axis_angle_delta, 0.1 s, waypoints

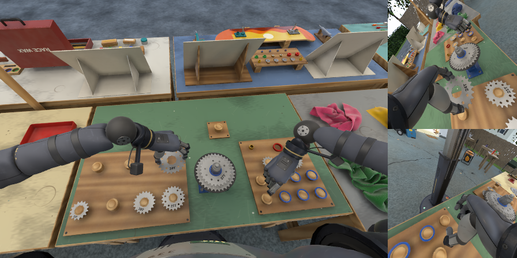R 281 -317 93, -23 -11 -97, -53 84 4, 31, tips 16 15 107, 16 79 107, 6 44 74, -10 40 66, -22 39 59. L 393 49 163, 1 -1 -100, -21 98 -1, 75, tips 15 -1 125, 24 -89 126, 6 -92 125, -10 -43 56, -22 -42 51. Base. Head -5 55. Camera 122 -5 720, 57 -5 -82, -8 -100 0

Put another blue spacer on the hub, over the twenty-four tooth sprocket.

right position: -1.7 -5.4 -5.0; rotation: -0.12 0.09 -0.99 1.4; gripper: 3.1; thumb: 0.0 0.0 0.0; index: 0.0 0.0 0.0; middle: 0.0 0.0 0.0; ring: 0.0 0.0 0.0; little: 0.1 0.0 -0.1
left position: -3.2 -11.5 3.8; rotation: 0.02 -0.04 -1.00 3.8; gripper: 6.0; thumb: 0.1 -1.5 0.0; index: -0.1 0.8 0.0; middle: 0.0 0.9 -0.1; ring: 0.0 0.1 0.1; little: 0.0 0.0 0.0
base: 0.0 0.0 0.0
head: 0.7 -0.4
